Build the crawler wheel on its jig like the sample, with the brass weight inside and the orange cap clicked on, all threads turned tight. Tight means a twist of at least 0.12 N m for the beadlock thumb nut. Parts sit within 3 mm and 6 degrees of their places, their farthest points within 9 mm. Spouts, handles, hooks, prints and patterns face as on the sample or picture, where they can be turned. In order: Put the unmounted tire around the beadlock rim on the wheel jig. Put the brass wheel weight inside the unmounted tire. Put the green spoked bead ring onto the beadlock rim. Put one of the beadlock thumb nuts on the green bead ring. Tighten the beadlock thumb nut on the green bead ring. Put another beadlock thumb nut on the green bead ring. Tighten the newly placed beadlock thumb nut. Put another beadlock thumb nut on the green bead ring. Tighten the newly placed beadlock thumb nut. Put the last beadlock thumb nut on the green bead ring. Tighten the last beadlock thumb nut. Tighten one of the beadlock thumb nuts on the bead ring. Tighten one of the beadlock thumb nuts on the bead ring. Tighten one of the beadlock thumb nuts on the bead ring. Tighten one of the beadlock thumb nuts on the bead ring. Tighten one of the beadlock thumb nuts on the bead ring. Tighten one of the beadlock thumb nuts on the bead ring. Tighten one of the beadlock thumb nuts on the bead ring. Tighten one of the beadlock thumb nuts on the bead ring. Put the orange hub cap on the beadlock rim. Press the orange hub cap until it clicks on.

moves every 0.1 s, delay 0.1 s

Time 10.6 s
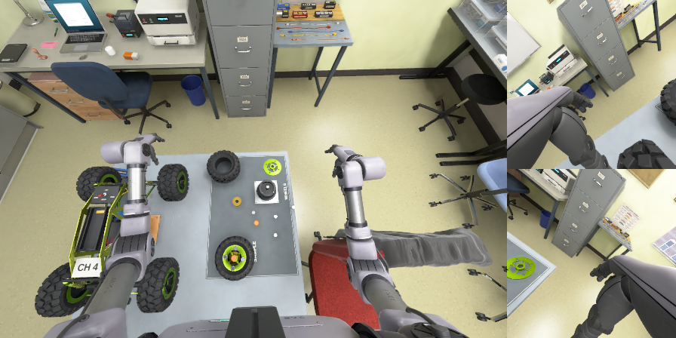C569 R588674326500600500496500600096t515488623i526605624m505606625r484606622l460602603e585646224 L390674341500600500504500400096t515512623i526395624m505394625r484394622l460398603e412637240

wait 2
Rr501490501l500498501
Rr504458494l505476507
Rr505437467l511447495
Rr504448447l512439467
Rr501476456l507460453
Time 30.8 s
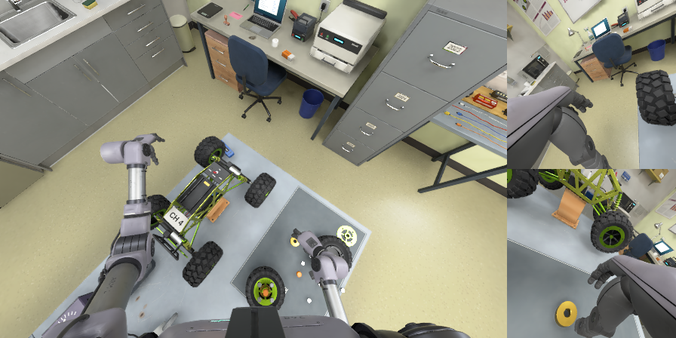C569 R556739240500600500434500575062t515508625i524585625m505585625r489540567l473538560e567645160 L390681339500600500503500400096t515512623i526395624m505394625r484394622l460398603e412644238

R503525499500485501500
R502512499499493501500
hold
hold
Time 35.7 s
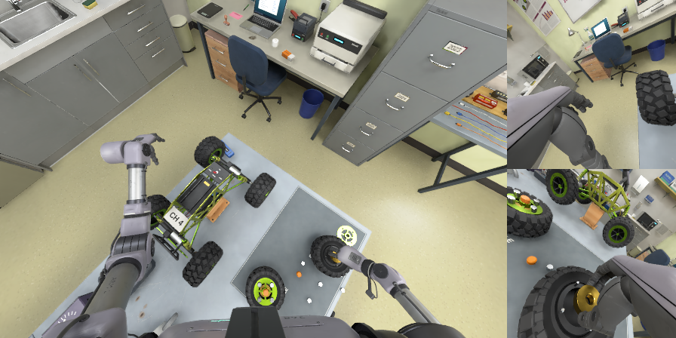C569 R598732223500600500421500561042t515518624i523575625m505576625r488543556l472539551e616618165 L390681339500600500503500400096t515512623i526395624m505394625r484394622l460398603e412644238

R500512500t504536489i498481496m500481495l500501500
R501506500t501513498i499493499m500493499
R501503500t500499500i500501500m500500499l500499500
Rm500500499l500499500
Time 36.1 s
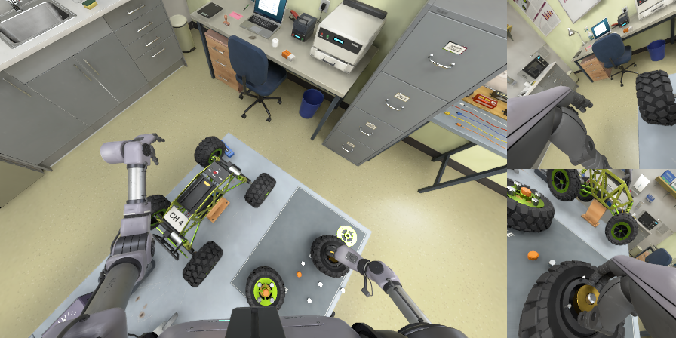C569 R598737223500600500421500561044t515517624i523576625m505576626r488543556l472540551e613622165 L390681339500600500503500400096t515512623i526395624m505394625r484394622l460398603e412644238

Rt500499500m500500499
Rt500499500i500501500m500501500
Rt500496500i500502500m500502500
Rt500492500i501507500m500506500r500499503l500499502
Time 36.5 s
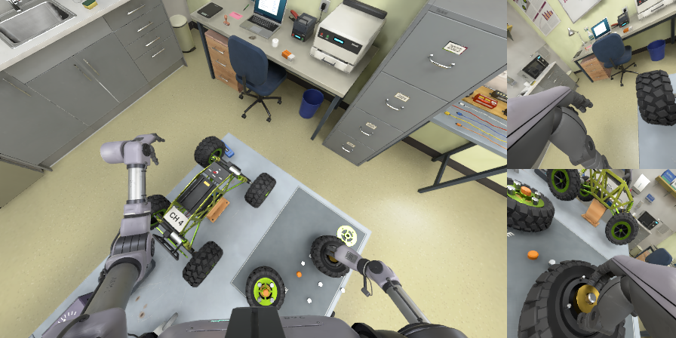C569 R598737223500600500421500561046t515517624i523578625m505578625r488543556l472539551e613622165 L390681339500600500503500400096t515512623i526395624m505394625r484394622l460398603e412644238

Rt500490500i501509500m500508500r500498506l500499504
Ri501510500m500509500r500497507l500499505
Rt499489500i501510500m500508501r500499506l500499505
R498501500500500501500t499500500i501509500r500500504l500499504
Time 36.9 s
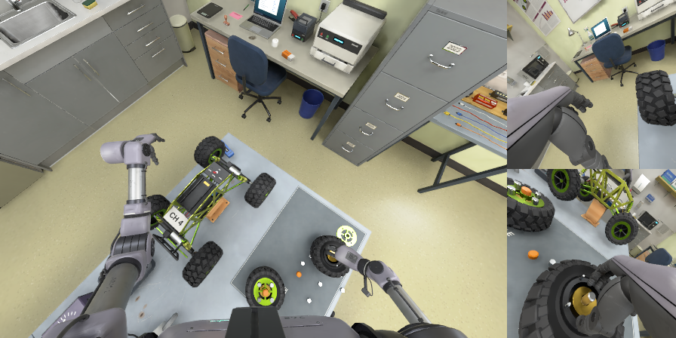C569 R599737223501600500421501561060t515509624i524582625m505586625r489540562l473538555e613622165 L390681339500600500503500400096t515512623i526395624m505394625r484394622l460398603e412644238

Rt500503500r500500503l500500503
R497499501t500504500i501509499l500500502
R499495500t500503500i500498500
R503488502500502500500t500503500m500496500
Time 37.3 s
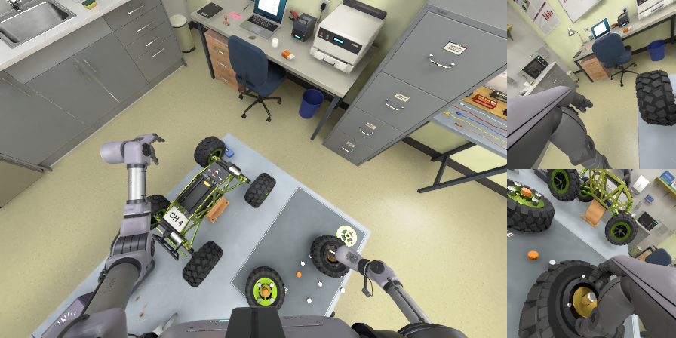C569 R598736223500600500421500561064t515510624i524590625m505589626r489540566l473538559e614621165 L390681339500600500503500400096t515512623i526395624m505394625r484394622l460398603e411644238

R507481504500505500500t500505500i499492500m500491499
R515480511500508500500i499491500m500488500
R526485519500512500500t500504500i499490500m500495500
R535495526500514500500t500503500i500495500m500495500
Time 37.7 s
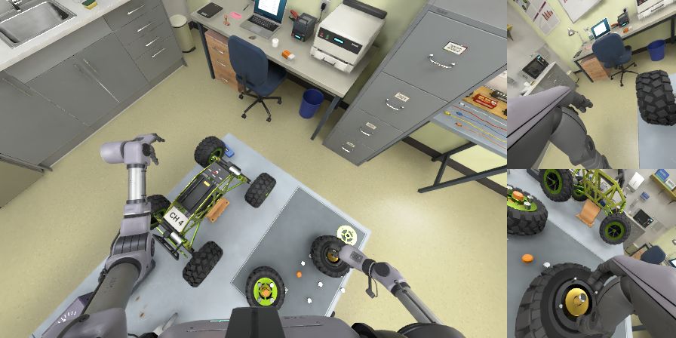C569 R603729226500600500426500567050t515515624i524581625m505579625r489540566l473537559e622613168 L390681339500600500503500400096t515512623i526395624m505394625r484394622l460398603e412644238

R541503530500516500500t500499500i500501500m500499500
R542512530500516500500t501510499i500496500m500493499r500500499l500500499
R538522528500516499500t500500501i500499500m500499500r500500501l500500501
R534531524500516499500t500503500i500498500m500498500r500501500l500500501
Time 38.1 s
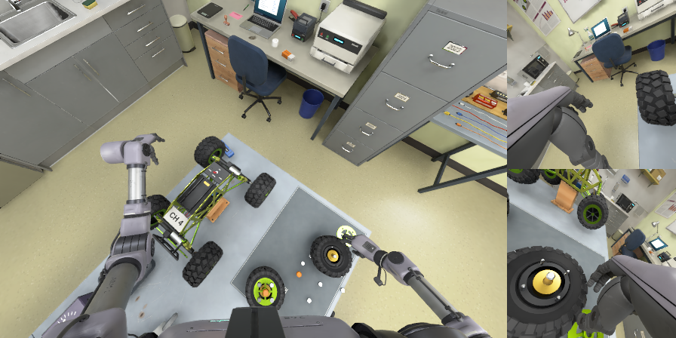C569 R619732238500600500442500582041t515520624i523577625m505575625r489540566l473537559e623618177 L390681339500600500503500400096t515512623i526395624m505394625r484394622l460398603e412644238

R528537520500515500500t500498500i500499500m500501500r500500501l500500501
R522535515500513500500i500499500
R514527511500509499500t500499500
R508516505500505499500
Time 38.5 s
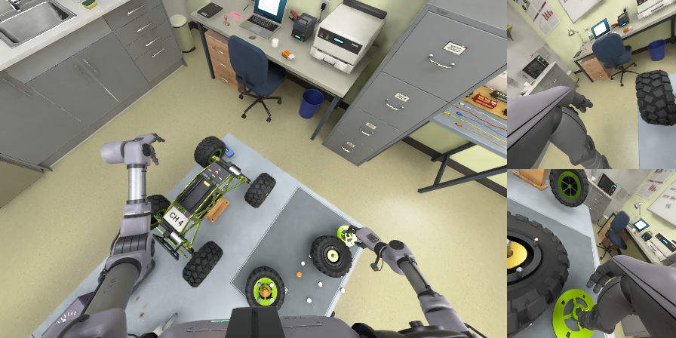C569 R629745246499600500460500592041t515519624i523575625m505575625r489540567l473537560e614633186 L390681339500600500503500400096t515512623i526395624m505394625r484394622l460398603e412644238

R504507502
hold
hold
R500500500
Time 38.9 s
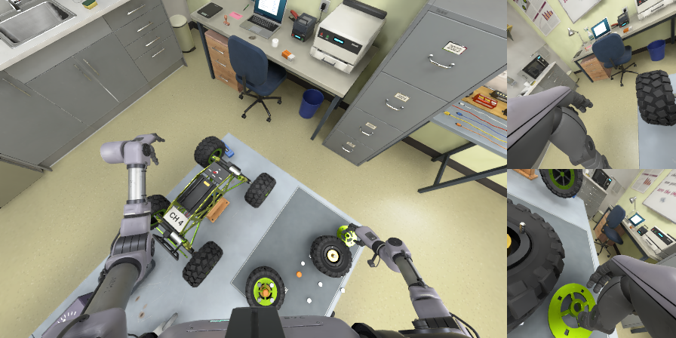C569 R631748247500600500462500593042t515518624i523575625m505575625r489540567l473537560e613634188 L390681339500600500503500400096t515512623i526395624m505394625r484394622l460398603e412644238

R500504500
R500510500500499500500
R500517500500497500500
R501522500500496499500
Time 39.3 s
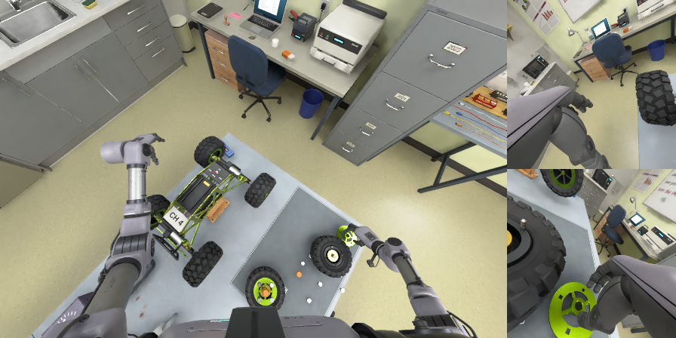C569 R631751247500600500461500592042t515518624i523575625m505575625r489540567l473537560e611637192 L390681339500600500503500400096t515512623i526395624m505394625r484394622l460398603e412644238

R500522500t500503500i500497500m500497500
R500517500500499500500t500505500i500495500m500496500
R499511500m500496500
Rt500504500i500495500m500496500
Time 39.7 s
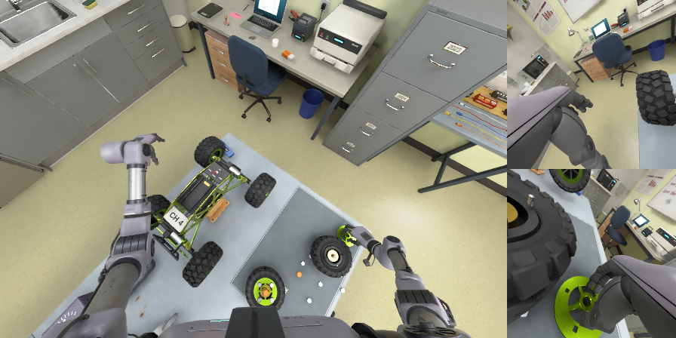C569 R631759246500600500459500591035t515521624i523572625m505572625r489540567l473537560e607642206 L390681339500600500503500400096t515512623i526395624m505394625r484394622l460398603e412644238

Rt500504500i500495500m500496500
Rt500499500i500495500m500496500
Ri500495500m500496500
Ri500499500m500496500
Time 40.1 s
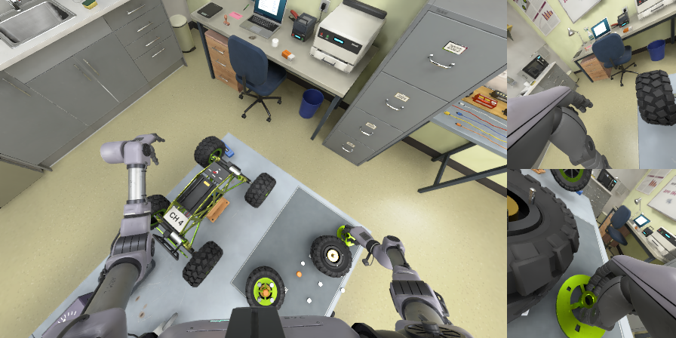C569 R631759247500600500458500591029t515523624i522567625m505568625r489540567l473537560e606642206 L390681339500600500503500400096t515512623i526395624m505394625r484394622l460398603e412644238

Ri500501500m500496500
R501498500m500496500
R501493500t500505500i500497500m500499500r500500499l500500499
R502483500t501510499i500494499m500498499r500500497l500500498
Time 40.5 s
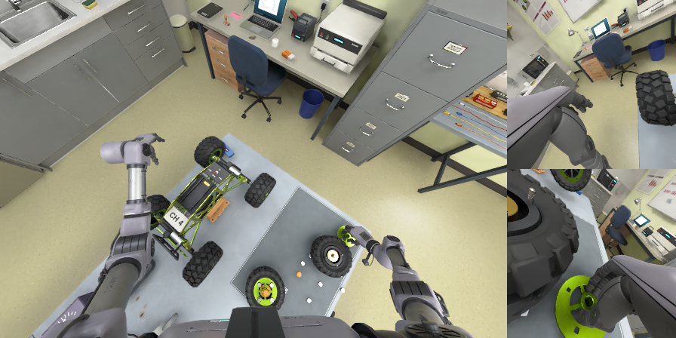C569 R631759247500600500458500591029t515521624i522567625m505564625r489540567l473537560e607642206 L390681339500600500503500400096t515512623i526395624m505394625r484394622l460398603e412644238

R501471499l500500497
R501459500t501509498i500494499m500496499r500500497
R500451500t500507498i500495499m500495499r500500497l500500497
R497447500501498500500t499499501i500500501m500499501r500500502l500500502
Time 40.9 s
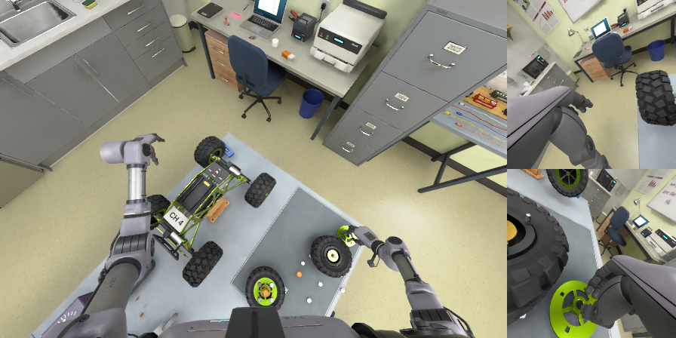C569 R632749246500600500459501591015t516531623i522560625m505562624r489540564l473537557e613635190 L390681339500600500503500400096t515512623i526395624m505394625r484394622l460398603e412644238

R493450497501494500500t499499502i500499501m500498501
R485461492500485501500t499499502i500498501m500497501
R475471485500474501500t500504500i500495500m500496500
R467482478500464501500t500506500i500495500m500495500r500500501
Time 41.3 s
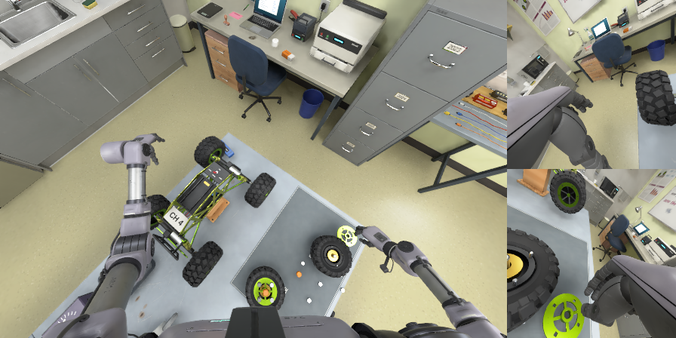C569 R627728244501600500446501584010t515532625i521557625m505558625r489540565l473537559e629611181 L390681339500600500503500400096t515512623i526395624m505394625r484394622l460398603e411644238

R462490474500459501500t500506500i500495500m500495500
R460496472500456501500i500496500m500495500
R460498471500455500500t500505500i500497500m500496500
R463502473500457500500t500505500
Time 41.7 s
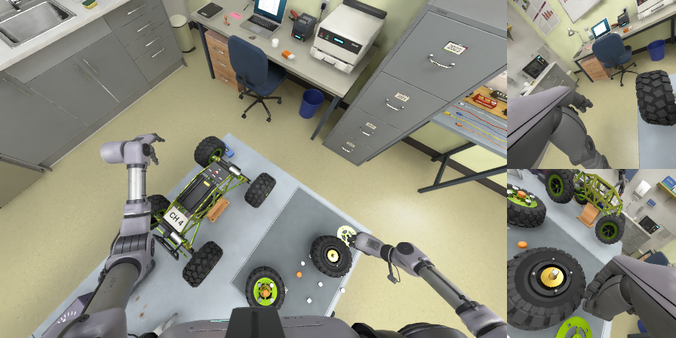C569 R612724233500600500409500542000t515538625i521552626m505552625r489540566l473537559e629610179 L390681339500600500503500400096t515512623i526395624m505394625r484394622l460398603e412644238

R466506476500460500500t501506498i500496499m500497499r500500499
R473510482500469501500t501513495i499493497m500494497r500500497l500500498
R483511489499480500500t501511496
R492509495499490500500t501504499i500497499m500499500r500500497l500500497
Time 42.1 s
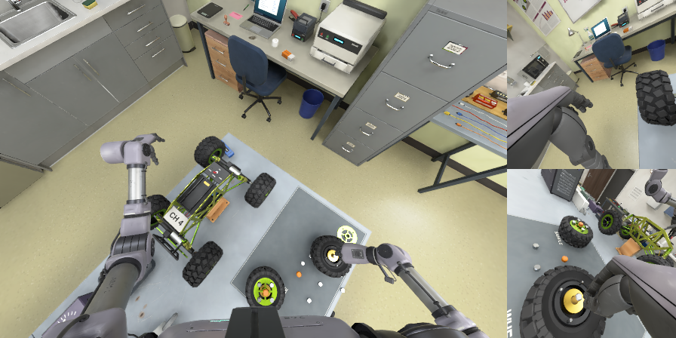C569 R599726224500600501400500493000t515542624i521551625m505549625r489540564l473537558e620620174 L390681339500600500503500400096t515512623i526395624m505394625r484394622l460398603e412644238

Rr500500497
Rt501504499r500500497l500500498
Rm500499499r500501498l500501498
Rt500504499l500501499
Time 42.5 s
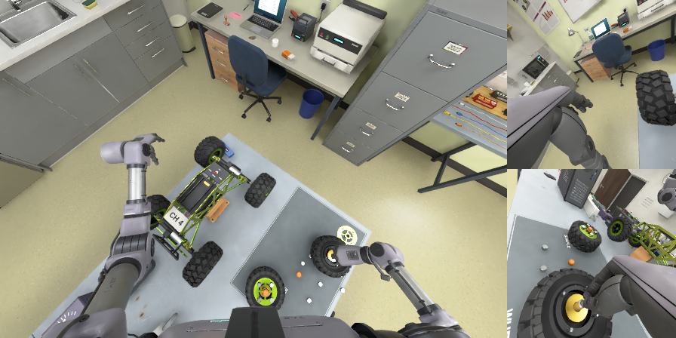C569 R598728223500600500401500488000t515541624i521551626m505549625r489540561l473538555e618622173 L390681339500600500503500400096t515512623i526395624m505394625r484394622l460398603e412644238

Ri500497499r500501500
Rt500503499
Rr500500501
hold
Rt501504499
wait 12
Ri500498499
hold
hold
Ri500497499
hold
R503500502500505500500t500500499i500501500m500503500l500500501
R508500505500511500500t500489500i501512501m500513501r500499502l500500503
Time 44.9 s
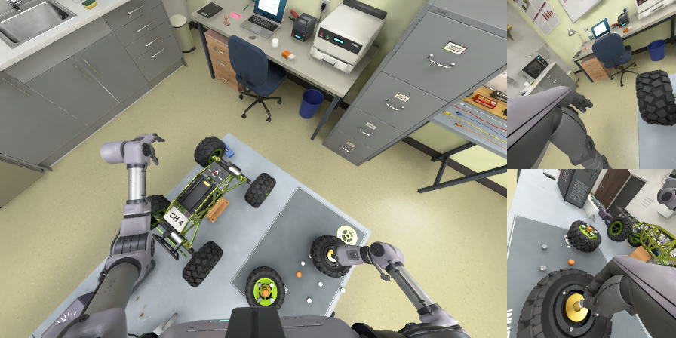C569 R598728224500600500401500488000t515541624i521552626m505550625r489541561l473538555e618622173 L390681339500600500503500400096t515512623i526395624m505394625r484394622l460398603e412644238

R517500510500523500500t500480500i502518501m500520501r500499504l500499504
R524500516500534500500t500479501i502519500m500522501r500499504
R529501520500542500500t500486500i501514499m500514500r500500503
R532502522501546500500l500500501
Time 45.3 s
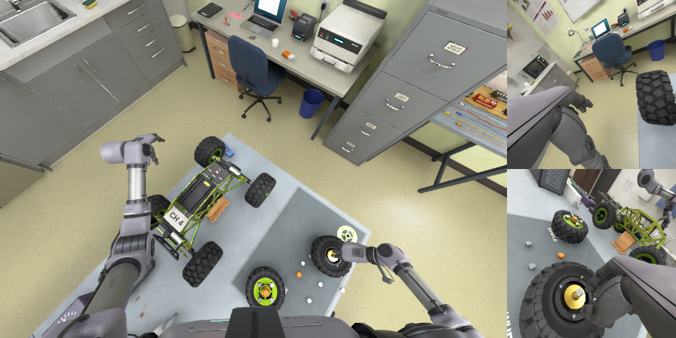C569 R605728228500600499403500525033t515523625i523570626m505571626r489540565l473538559e624616176 L390681339500600500503500400096t515512623i526395624m505394625r484394622l460398603e412644238

R532504522501547500500
R532507521500546500500
R531514521500542499500
R529522521501535499500
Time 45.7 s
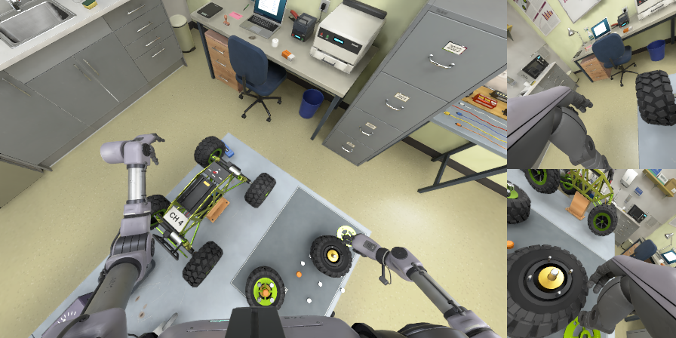C569 R618730237499600499438500578041t515519624i523575625m505575625r489540566l473538560e625615177 L390681339500600500503500400096t515512623i526395624m505394625r484394622l460398603e412644238

R527532519501524499500
R525538517500512500500
R519536514500504500500
R512525510
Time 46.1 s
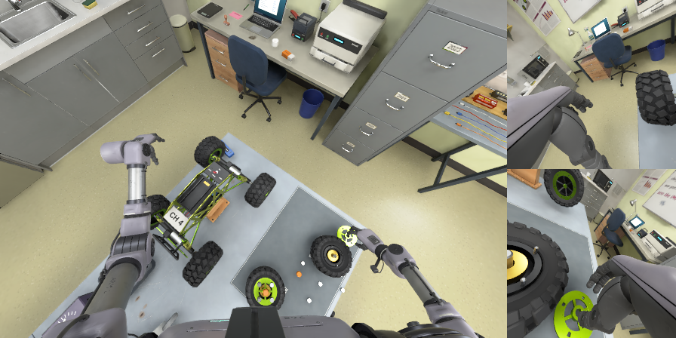C569 R630743245499600500463500593041t515519624i523575625m505575625r489540566l473538560e616631184 L390681339500600500503500400096t515512623i526395624m505394625r484394622l460398603e412644238

R507514505
hold
hold
hold
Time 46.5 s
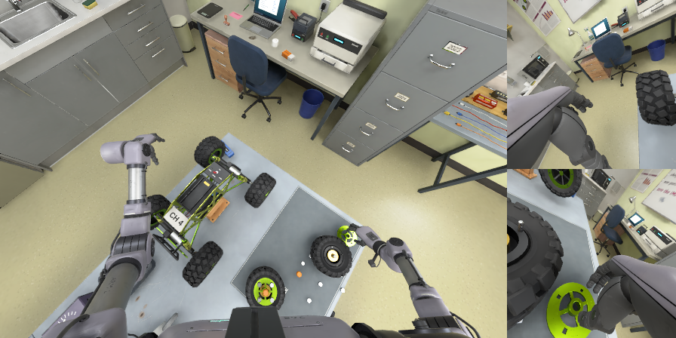C569 R632748247500600500463500593041t515519624i523575625m505575625r489540566l473538560e613634189 L390681339500600500503500400096t515512623i526395624m505394625r484394622l460398603e412644238

R499507499
R499514499500499500500
R498522499
R499524500500499500500t500502500i500498500m500498500
